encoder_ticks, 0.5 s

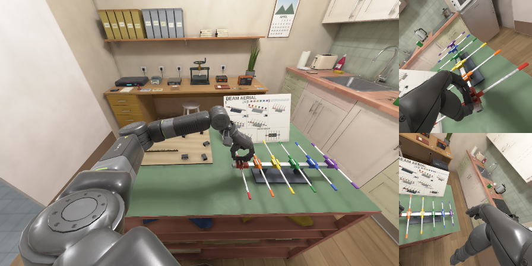R joints 130 28 -72 81 -92 109 -127, 445 -130 519, 0 0 -100, 100 0 0, 96, tips 15 -12 123, 21 106 124, 4 106 125, -13 107 122, -28 104 102. L joints 69 51 -64 104 81 -64 -4, 489 164 116, 0 0 -100, -61 80 0, 30, tips 15 -25 124, 24 -70 125, 6 -71 125, -10 -42 56, -22 -41 51. Torso joints 312. Base. Head 38 36. Camera 75 55 557, 62 50 -61, 62 -79 -2
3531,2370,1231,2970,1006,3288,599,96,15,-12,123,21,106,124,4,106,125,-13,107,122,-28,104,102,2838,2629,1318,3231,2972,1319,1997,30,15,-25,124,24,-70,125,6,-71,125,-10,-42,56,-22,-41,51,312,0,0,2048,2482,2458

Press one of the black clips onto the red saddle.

3530,2369,1230,2969,1006,3287,598,96,15,-12,123,21,106,124,4,106,125,-13,107,122,-28,104,102,2816,2627,1312,3222,2962,1340,1980,16,17,-42,120,23,-62,123,6,-63,123,-10,-42,57,-21,-40,52,312,0,0,2048,2481,2458
